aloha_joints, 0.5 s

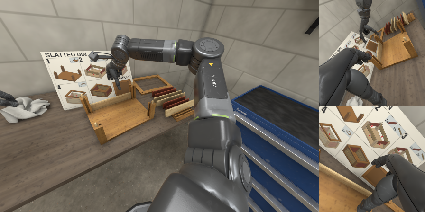R joints -38 125 47 92 85 -58 51, 596 -374 165, 0 0 -100, 97 -25 0, 96, tips 15 -12 123, 23 106 124, 6 106 125, -10 40 69, -21 39 61. L joints 87 21 -45 69 105 -81 -44, 578 21 213, 1 -35 -94, -2 94 -35, 96, tips 15 12 123, 21 -106 124, 4 -106 125, -13 -107 122, -28 -104 102. Torso joints 186. Base. Head -54 36. Camera 125 -73 477, 37 -66 -65, -80 -58 13
[1.527, 0.365, -0.793, 1.203, 1.830, -1.421, -0.762, 1.00, 0.015, 0.012, 0.123, 0.021, -0.106, 0.124, 0.004, -0.106, 0.125, -0.013, -0.107, 0.122, -0.028, -0.104, 0.102, -0.660, 2.186, 0.819, 1.606, 1.487, -1.007, 0.885, 1.00, 0.015, -0.012, 0.123, 0.023, 0.106, 0.124, 0.006, 0.106, 0.125, -0.010, 0.040, 0.069, -0.021, 0.039, 0.061, 0.186, 0.000, 0.000, 0.000, -0.951, 0.620]

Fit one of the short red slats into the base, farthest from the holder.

[1.527, 0.365, -0.794, 1.203, 1.829, -1.421, -0.762, 1.00, 0.015, 0.012, 0.123, 0.021, -0.106, 0.124, 0.004, -0.106, 0.125, -0.013, -0.107, 0.122, -0.028, -0.104, 0.102, -0.589, 2.045, 0.780, 1.619, 1.479, -1.031, 0.770, 0.61, 0.015, 0.012, 0.124, 0.023, 0.080, 0.125, 0.006, 0.084, 0.125, -0.010, 0.040, 0.067, -0.021, 0.039, 0.060, 0.186, 0.000, 0.000, 0.000, -0.949, 0.620]
